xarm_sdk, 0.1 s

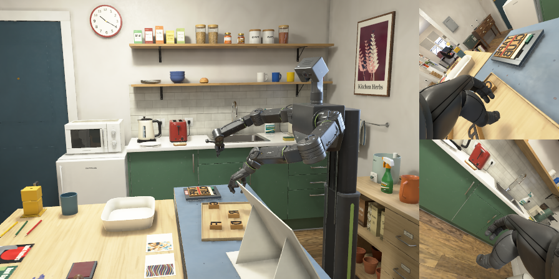R 454 -682 93, -4 -13 -99, -25 -96 14, 38, tips 13 14 104, 20 64 105, 5 64 105, -9 34 55, -18 33 50. L 506 143 89, 1 0 -100, -95 30 -1, 24, tips 13 -21 104, 20 -58 105, 5 -58 105, -8 -34 55, -18 -33 50. Base. Camera 877 1715 610, -15 -98 -16, -99 15 -1
right.set_servo_cartesian([454.5, -681.9, 93.2, 172.0, 0.2, -14.9])
right.set_gripper_position(401)
right.move_thumb(12.6, 13.7, 104.5)
right.move_index(20.1, 64.4, 105.4)
right.move_middle(5.3, 64.3, 105.3)
right.move_ring(-8.5, 34.0, 55.5)
right.move_little(-18.3, 33.1, 49.9)
left.set_servo_cartesian([505.6, 142.6, 89.2, -179.6, 0.2, -107.4])
left.set_gripper_position(257)
left.move_thumb(12.5, -20.9, 104.5)
left.move_index(19.9, -57.8, 105.4)
left.move_middle(5.2, -57.9, 105.3)
left.move_ring(-8.4, -34.2, 55.4)
left.move_little(-17.6, -33.1, 50.1)
base.move(0.0, 0.0, 0.0)

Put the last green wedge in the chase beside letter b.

right.set_servo_cartesian([454.4, -681.9, 93.3, 171.9, 0.2, -14.9])
right.set_gripper_position(403)
right.move_thumb(12.8, 13.1, 104.5)
right.move_middle(5.3, 64.4, 105.3)
right.move_ring(-8.6, 34.1, 55.0)
right.move_little(-18.1, 33.1, 50.0)
left.set_servo_cartesian([485.1, 220.7, 84.7, -180.1, 0.0, -112.4])
left.set_gripper_position(253)
left.move_thumb(12.6, -20.7, 104.5)
left.move_index(19.9, -57.5, 105.4)
left.move_middle(5.3, -58.0, 105.3)
left.move_ring(-8.5, -34.2, 55.1)
left.move_little(-18.2, -33.1, 49.5)
base.move(0.0, -0.1, 0.0)
